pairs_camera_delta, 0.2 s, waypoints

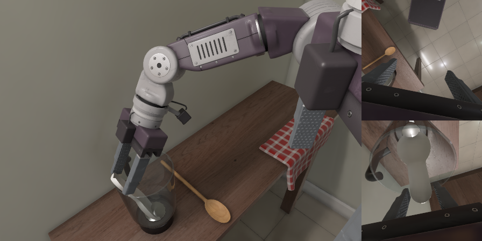R -125 126 521, -38 87 33, 57 49 -66, 54. L 138 60 234, 7 77 64, -6 64 -76, 110. Camera 635, -7 -77 -64

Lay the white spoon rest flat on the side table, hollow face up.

R: position x=+0 y=+2 z=+1 rotation rx=+0.1 ry=+0.1 rz=-0.1 grip=-40 | L: position x=+0 y=+0 z=+0
